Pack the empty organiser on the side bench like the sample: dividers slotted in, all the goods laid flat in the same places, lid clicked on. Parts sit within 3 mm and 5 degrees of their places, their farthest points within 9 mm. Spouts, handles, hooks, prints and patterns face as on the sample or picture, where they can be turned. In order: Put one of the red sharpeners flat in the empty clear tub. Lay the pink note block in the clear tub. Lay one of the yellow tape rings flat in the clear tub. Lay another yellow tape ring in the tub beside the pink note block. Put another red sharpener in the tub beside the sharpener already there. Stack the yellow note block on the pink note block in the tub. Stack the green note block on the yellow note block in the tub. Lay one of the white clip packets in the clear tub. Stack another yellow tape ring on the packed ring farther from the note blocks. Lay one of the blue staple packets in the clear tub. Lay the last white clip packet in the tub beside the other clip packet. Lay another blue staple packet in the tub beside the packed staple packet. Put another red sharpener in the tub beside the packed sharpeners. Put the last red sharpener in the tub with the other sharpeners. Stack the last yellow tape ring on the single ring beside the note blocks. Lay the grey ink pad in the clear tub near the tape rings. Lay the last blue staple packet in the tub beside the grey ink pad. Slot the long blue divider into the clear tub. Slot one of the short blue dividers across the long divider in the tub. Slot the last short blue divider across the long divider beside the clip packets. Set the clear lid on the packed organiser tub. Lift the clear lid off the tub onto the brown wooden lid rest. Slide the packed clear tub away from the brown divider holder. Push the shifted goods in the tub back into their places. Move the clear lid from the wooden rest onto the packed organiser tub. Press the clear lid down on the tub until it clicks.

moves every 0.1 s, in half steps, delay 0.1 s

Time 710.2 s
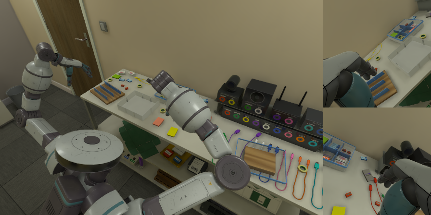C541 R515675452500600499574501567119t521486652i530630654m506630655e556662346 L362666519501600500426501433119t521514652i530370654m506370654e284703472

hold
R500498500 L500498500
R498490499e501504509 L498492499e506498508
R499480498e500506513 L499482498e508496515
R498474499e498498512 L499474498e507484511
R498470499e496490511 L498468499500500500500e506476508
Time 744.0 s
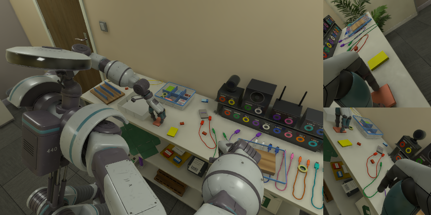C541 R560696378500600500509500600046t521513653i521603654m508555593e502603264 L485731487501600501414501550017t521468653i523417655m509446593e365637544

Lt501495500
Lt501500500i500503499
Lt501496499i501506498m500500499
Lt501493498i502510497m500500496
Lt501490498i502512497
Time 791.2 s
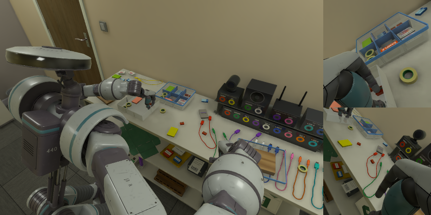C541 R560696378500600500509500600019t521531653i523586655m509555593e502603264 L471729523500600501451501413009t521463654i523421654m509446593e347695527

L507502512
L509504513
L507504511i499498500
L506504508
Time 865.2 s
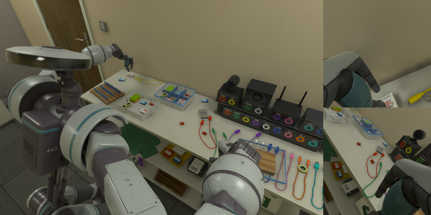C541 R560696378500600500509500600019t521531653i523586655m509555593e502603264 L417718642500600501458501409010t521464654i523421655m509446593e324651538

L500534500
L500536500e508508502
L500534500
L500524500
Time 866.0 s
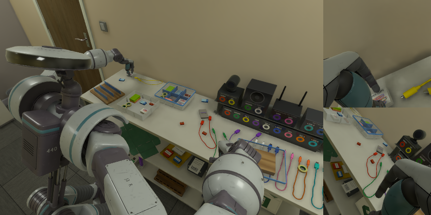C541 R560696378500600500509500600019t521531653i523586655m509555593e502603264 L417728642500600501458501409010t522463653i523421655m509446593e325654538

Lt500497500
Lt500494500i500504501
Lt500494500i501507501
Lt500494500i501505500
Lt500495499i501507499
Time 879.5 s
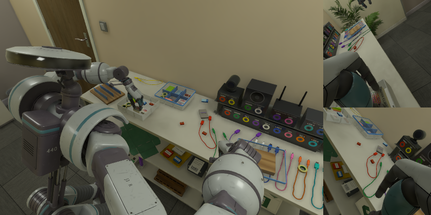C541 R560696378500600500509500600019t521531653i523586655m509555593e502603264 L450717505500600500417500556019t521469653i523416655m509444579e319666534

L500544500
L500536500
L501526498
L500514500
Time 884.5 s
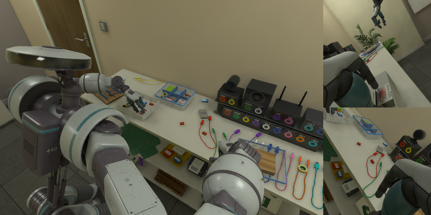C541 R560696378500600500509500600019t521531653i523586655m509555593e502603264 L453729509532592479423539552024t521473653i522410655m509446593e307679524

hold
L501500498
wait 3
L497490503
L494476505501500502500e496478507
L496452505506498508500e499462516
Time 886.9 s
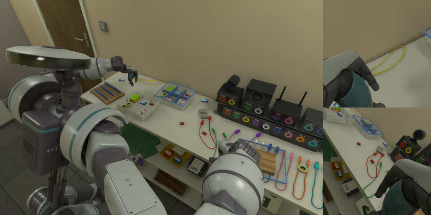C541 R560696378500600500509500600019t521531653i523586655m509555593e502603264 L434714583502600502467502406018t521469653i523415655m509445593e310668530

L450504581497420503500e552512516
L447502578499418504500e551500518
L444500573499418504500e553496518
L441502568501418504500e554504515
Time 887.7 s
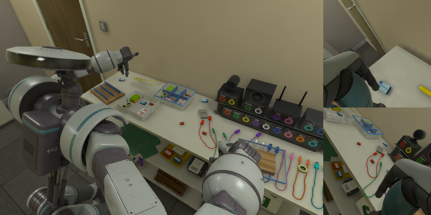C541 R560696378500600500509500600019t521531653i523586655m509555593e502603264 L410714615501600501577500436018t521469653i523415655m509445593e331670536

L449514557499430504500e564472518
L462526541499448504500e548472515
L479532521501472502500e529488509
L494532505
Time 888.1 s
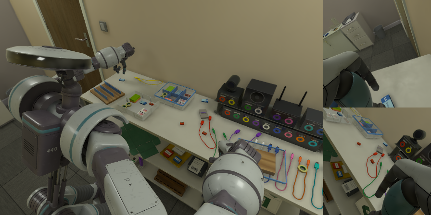C541 R560697378500600500509500600019t521531653i523586655m509555593e502603264 L400717626500600500597500476018t521469653i523415655m509445593e344666539

hold
hold
hold
L500504500
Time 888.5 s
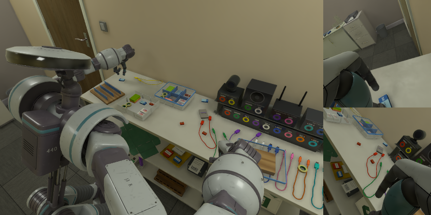C541 R560696378500600500509500600019t521531653i523586655m509555593e502603264 L400720626500600501597501477018t521469653i523415655m509445593e345666539

L500512500
L500524500498500501500
L500534500
L502538501
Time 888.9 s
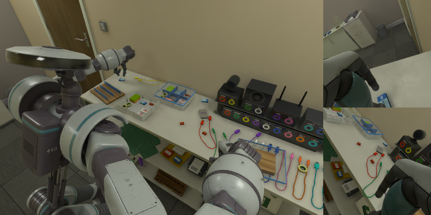C541 R560696378500600500509500600019t521531653i523586655m509555593e502603264 L400723626499600500597501477018t521469653i523415655m509445593e346667539

L502534501
L500524500
L500514500
L501508498
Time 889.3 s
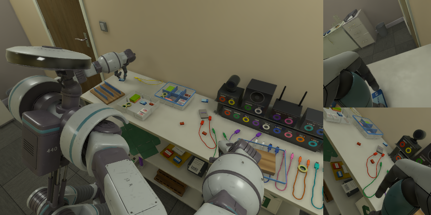C541 R560696378500600500509500600019t521531653i523586655m509555593e502603264 L400730626499600500597501477018t521469653i523415655m509445593e347670538

hold
L500502500
Lt500498500i500503500
Lt501495500i501506500
hold
Lt500495500i501507500
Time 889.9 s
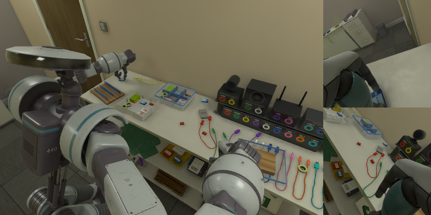C541 R560696378500600500509500600019t521531653i523586655m509555593e502603264 L400730626499600500597501477016t521468653i523417655m509445593e347671538

Lt500495500i500503500
Lt500499499i500503499
Lt500495499i501506498m500500498
Lt501492498i502510497m500501496
Lt501491498i502511497
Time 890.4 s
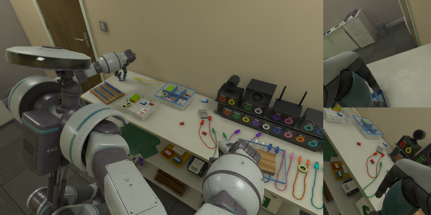C541 R560696378500600500509500600019t521531653i523586655m509555593e502603264 L400730626499600500597501477012t521465653i523420655m509445592e347671538

Lm500500496
Lm500500496
Lm500500496
Lm500500496
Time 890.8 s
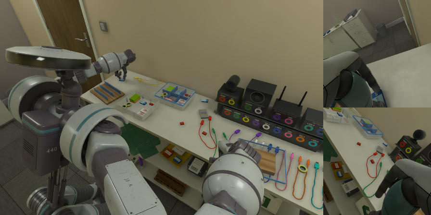C541 R560696378500600500509500600019t521531653i523586655m509555593e502603264 L400730626499600500597501477011t521465653i524420655m509446587e347671538

hold
L500500500m500500496
L500496500
L500484500m500500496
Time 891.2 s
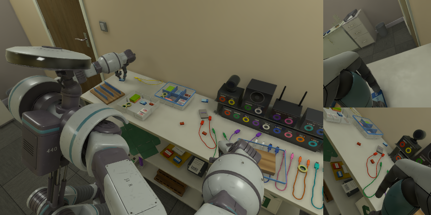C541 R560696378500600500509500600019t521531653i523586655m509555593e502603264 L400730626499600500597501477011t521465653i524420655m509446582e347671538

L500468500
L501448498500502500500
L504434495500506500500m500498499e485468508
L511436485500518500500
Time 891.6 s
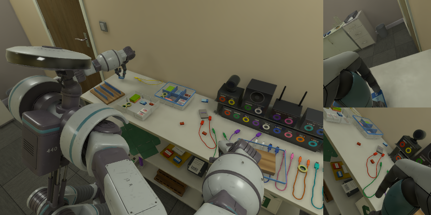C541 R560696378500600500509500600019t521531653i523586655m509555593e502603264 L400722626499600500597501476011t521465653i524421655m509446579e346669539

L517448472500534500500
L528468458498550499500
L534484450498564499500
L540494443500574500500e427494486
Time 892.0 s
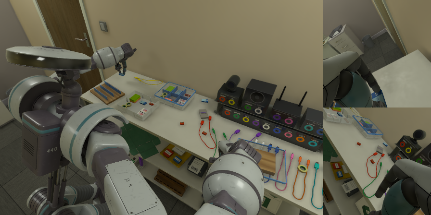C541 R560696378500600500509500600019t521531653i523586655m509555593e502603264 L405712619499600500586501449012t521465653i524421655m509444579e337664539

L544498438500578500500e425488485
L545500434498580499500e428486484
L545502434497582497500e433488481
L545500436499582498500e435488480
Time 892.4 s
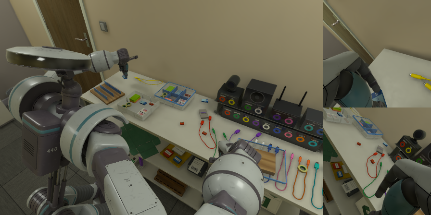C541 R560696378500600500509500600019t521531653i523586655m509555593e502603264 L414712606498600501543502410012t521465653i524421655m509444579e323662536

L544502438499580498500e441490480
L545502436497580497500e447490482
L547500437497582497500e453488483
L545502436499582498500e460488486
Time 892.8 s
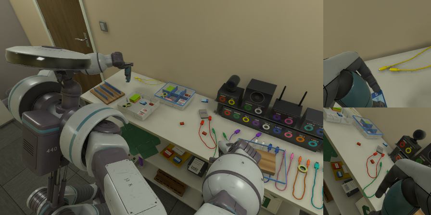C541 R560696378500600500509500600019t521531653i523586655m509555593e502603264 L424712592498600501485501401012t521465653i524421655m509444579e311660532

L544500438499582498500
L546498439497582497500
L546500439497580497500
L546500439497580497500
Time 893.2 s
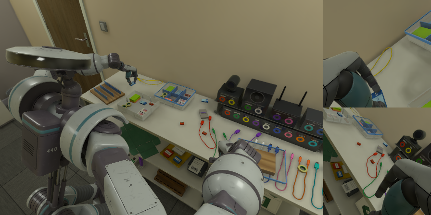C541 R560696378500600500509500600019t521531653i523586655m509555593e502603264 L434712579498600501431500428012t521465653i524421655m509444579e305658530

L546500439497582497500e513496506
L546500439497582497500e526498512
L547500441497580497500
L548502439496580499500
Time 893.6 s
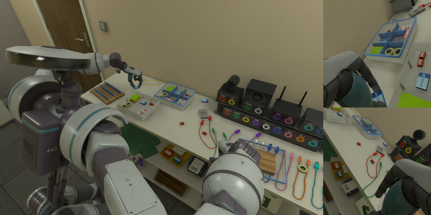C541 R560696378500600500509500600019t521531653i523586655m509555593e502602264 L443712565500600501402500479012t521465653i524421655m509444579e308657531

L548498439498582499500
L546502439498580499500
L545504441498574499500e580520520
L541512450498554501500e569516515
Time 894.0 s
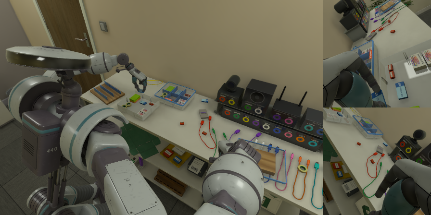C541 R560696378500600500509500600019t521531653i523586655m509555593e502603264 L453713552500600501407500537012t521465653i524421655m509444579e320662535

L530518463498532501500e550514509
L517514480
L504506493498504499500
hold
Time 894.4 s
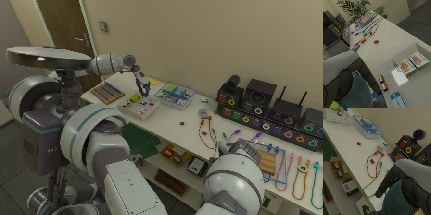C541 R560697378500600500509500600019t521531653i523586655m509555593e502603264 L459715545500600500417500556012t521465653i524421655m509444579e331665537

hold
L500514500
L500528500500498500500
L500542500
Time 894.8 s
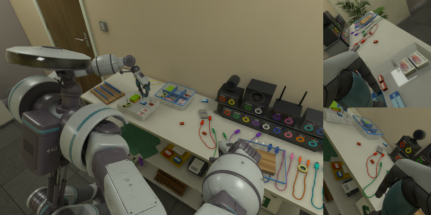C541 R560696378500600500509500600019t521531653i523586655m509555593e502603264 L459717545500600500417500556012t521465653i524421655m509444579e331665537

L499546502
L500544500
L500538500
L502526501
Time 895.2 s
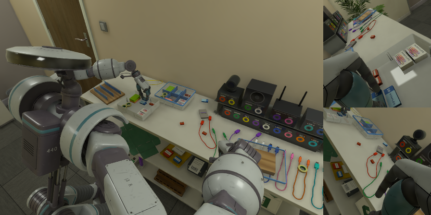C541 R560696378500600500509500600019t521531653i523586655m509555593e502603264 L458727545500600500417500555012t521465653i524421655m509444579e331669536

L502514499
L501504498
hold
hold
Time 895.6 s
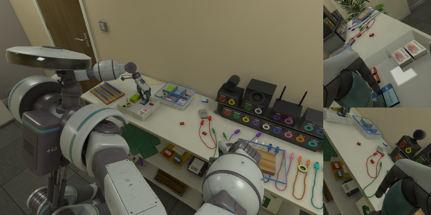C541 R560696378500600500509500600019t521531653i523586655m509555593e502603264 L459729545500600500417500555012t521465653i524421655m509444579e331671536

hold
Lt501492498i501509498m500501501
Lt500496499i500503499m500501506
Lt500502500i499497500m500500507
Lt500504500i499495500m500501509
Li499494500m499500505
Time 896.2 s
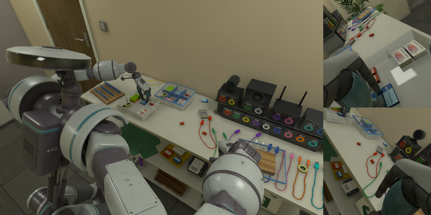C541 R560696378500600500509500600019t521531653i523586655m509555593e502603264 L459729545500600500417500555012t521465653i523420655m509445584e331671536

Li499497500
Li500499500m500500503
Lm500500503
hold
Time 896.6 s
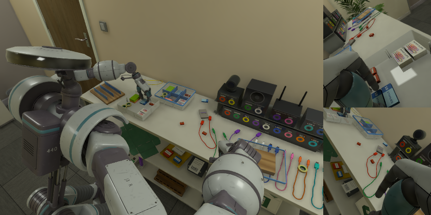C541 R560696378500600500509500600019t521531653i523586655m509555593e502603264 L459729545500600500417500555018t521469653i523415655m509445590e331671536

Lm500500502
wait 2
Re501488504 Lm500500501
Re504468514
Re505454518
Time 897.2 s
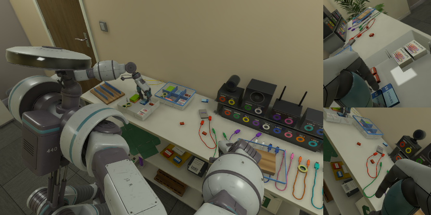C541 R560696378500600500509500600019t521531653i523586655m509555593e502602265 L459729545500600500417500555018t521469653i523415655m509446592e331671536

Re506450523
Re505452525
Re505454525 L500502500
Re505458525
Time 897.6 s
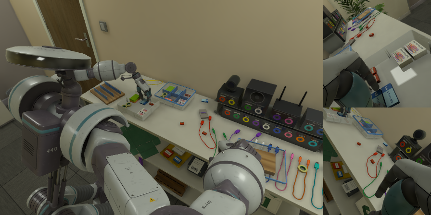C541 R560696378500600500509500600019t521531653i523586655m509555593e503592269 L458729545500600500417500555018t521469653i523415655m509446593e331671535

Re505460525
Re505460525 L500500500
Re505462525
Re506464527
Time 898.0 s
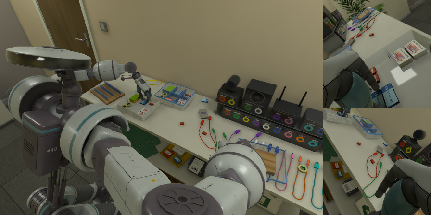C541 R560696378500600500509500600019t521531653i523586655m509555593e505582275 L459729545500600500417500555018t521469653i523415655m509446593e331671536

Re504466526
Re505468525
Re505470525
hold
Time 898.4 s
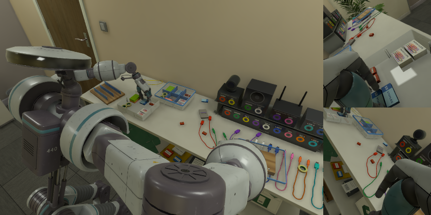C541 R560696378500600500509500600019t521531653i523586655m509555593e506575280 L459729545500600500417500555018t521469653i523415655m509446593e331671535

hold
hold
R500500500
Re501494504
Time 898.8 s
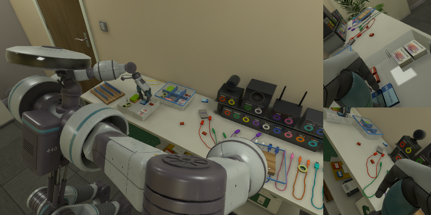C541 R560696378500600500509500600019t521531653i523586655m509555593e506573282 L459729545500600500417500555018t521469653i523415655m509446593e331671535

hold
R498500506500496500500 L500496500
R493504517500490500500e510520495 L500484500
R487508536500482500500e526542491 L498468499e496480505
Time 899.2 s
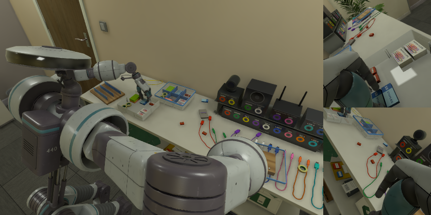C541 R560696378500600500508500600019t521531653i523586655m509555593e507572283 L459729545500600500417500555018t521469653i523415655m509446593e331671536

R478512564500466500500e549564496 L490450499500498500500
R470516591500452500500 L475440501500494500500t500502500i499498500
R461522612499442502500 L452446500499488502500t500505500i499495500
R458522617500440500500 L433458500500484500500t500509500i499491500
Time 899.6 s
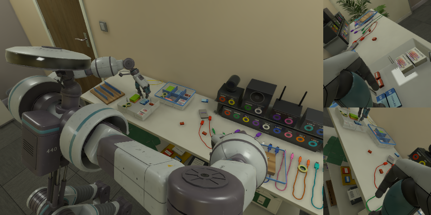C541 R555699391500600500484500599019t521531653i523586655m509555593e517584283 L456719545501600500416500554018t521469653i523415655m509446593e327666536

R461520605500446500500 L421472499500482500500t500511500i499490500
R465516592500454500500 L417480497498482499500t500511500i499489500
R469514580502458501500e569622548 L422486495498484499500t500510500i499491500e417470470
R475512568501464502500e555624546 L434490496498486499500
